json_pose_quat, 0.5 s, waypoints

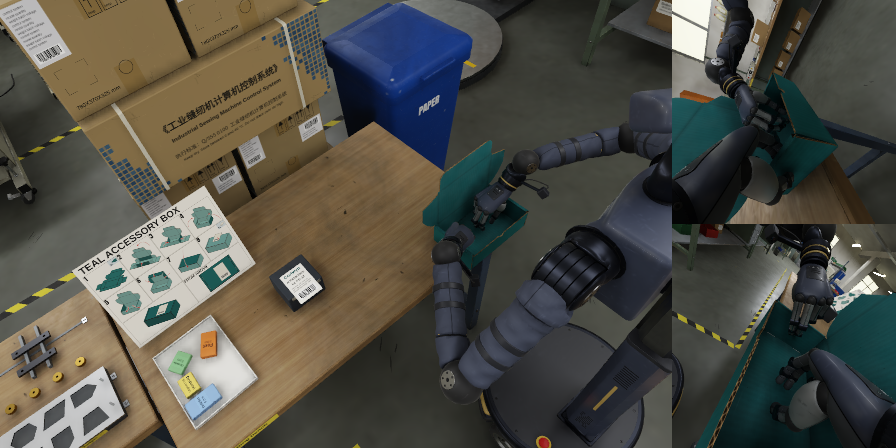R 423 -2 820, 3 10 -99, 15 98 10, 25, tips 15 27 124, 24 67 125, 6 67 125, -10 40 66, -22 39 60. L 417 145 846, 45 -9 -89, -4 99 -11, 10, tips 14 -37 122, 23 -62 124, 7 -62 124, -10 -43 56, -22 -42 51. Base. Camera -107 773 2047, 55 -28 -79, -60 -79 -14
{"right": {"position": [0.423, -0.002, 0.820], "rotation": [0.011, 0.076, 0.996, 0.051], "gripper": 0.025, "thumb": [0.015, 0.027, 0.124], "index": [0.024, 0.067, 0.125], "middle": [0.006, 0.067, 0.125], "ring": [-0.010, 0.040, 0.066], "little": [-0.022, 0.039, 0.060]}, "left": {"position": [0.417, 0.145, 0.846], "rotation": [0.229, -0.032, 0.972, -0.051], "gripper": 0.010, "thumb": [0.014, -0.037, 0.122], "index": [0.023, -0.062, 0.124], "middle": [0.007, -0.062, 0.124], "ring": [-0.010, -0.043, 0.056], "little": [-0.022, -0.042, 0.051]}, "base": [0.000, 0.000, 0.000]}

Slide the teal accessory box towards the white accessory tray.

{"right": {"position": [0.422, -0.004, 0.808], "rotation": [0.008, 0.076, 0.996, 0.052], "gripper": 0.033, "thumb": [0.015, 0.020, 0.125], "middle": [0.006, 0.067, 0.126], "little": [-0.021, 0.039, 0.060]}, "left": {"position": [0.418, 0.147, 0.847], "rotation": [0.226, -0.066, 0.952, -0.198], "gripper": 0.000, "thumb": [0.020, -0.073, 0.103], "index": [0.020, -0.043, 0.117], "middle": [0.004, -0.040, 0.114], "ring": [-0.011, -0.043, 0.056]}}
